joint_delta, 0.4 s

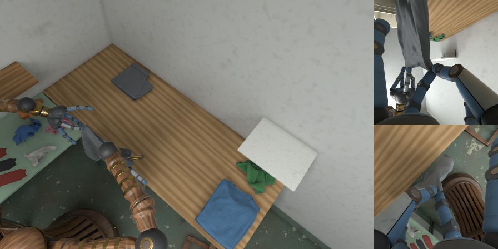R joints 53 107 -86 129 -85 80 77, 563 -169 1245, 17 0 -99, -99 -1 -17, 0, tips 0 -9 181, 129 0 171, 1 7 182, -115 0 177. L joints 88 79 -92 139 -90 40 118, 564 190 1247, 47 -71 -53, 48 70 -53, 0, tips 0 3 178, 116 0 177, -2 -15 176, -116 0 177. Torso joints 461. Base. Camera 364 -648 2520, 41 28 -87, 64 -76 6

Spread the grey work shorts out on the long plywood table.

R501503506499506503499501t500535473i500500499m499447457r500500500 L499503506501504502504500t500471477i500500500m502539470r500500500 T454 B500500500
